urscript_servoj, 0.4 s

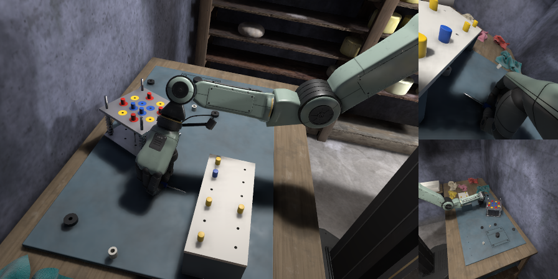R joints -7 34 60 35 -81 -70, 689 200 891, 0 1 -100, 25 97 0, 0, tips 22 41 128, 25 67 130, 8 52 86, -13 49 76. Torso joints 732. Base. Camera 547 664 1493, 5 -75 -66, -98 -17 12
servoj([-0.1243, 0.5938, 1.0522, 0.6079, -1.4086, -1.2148])
rq_move(255)
set_thumb([0.022, 0.041, 0.128])
set_index([0.025, 0.067, 0.130])
set_middle([0.008, 0.052, 0.086])
set_ring([-0.013, 0.049, 0.076])
set_torso([0.732])
set_base([0.000, 0.000, 0.0000])

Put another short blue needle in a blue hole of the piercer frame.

servoj([-0.1243, 0.5935, 1.1059, 0.6037, -1.4525, -1.1842])
set_thumb([0.023, 0.045, 0.127])
set_index([0.025, 0.064, 0.129])
set_middle([0.008, 0.052, 0.079])
set_ring([-0.013, 0.050, 0.071])
set_base([0.000, 0.000, 0.0001])
